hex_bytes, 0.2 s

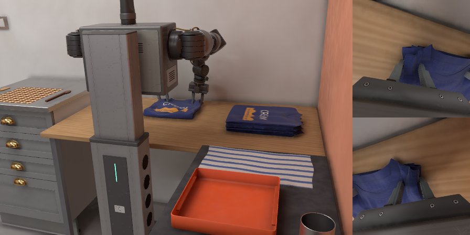R 102 611 2008, -11 99 11, 94 14 -31, 40. L -98 611 2073, 16 99 3, 94 -15 -30, 39. Base. Camera 628, -1 33 94, 100 4 0

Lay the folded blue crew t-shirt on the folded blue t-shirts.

7FD7E4800828804800AB880681180D7DC8007FEB08800800800
